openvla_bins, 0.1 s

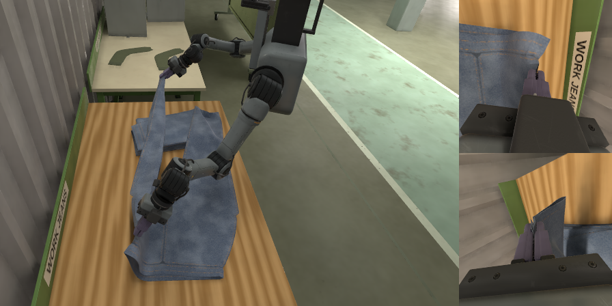R -349 -397 1640, -83 48 29, 55 59 59, 7. L -283 243 983, -59 75 29, -79 -48 -37, 3. Base. Camera 1810, 12 -76 -64

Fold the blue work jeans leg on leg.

128 128 128 128 128 128 13 128 128 128 128 128 128 12 128 128 128
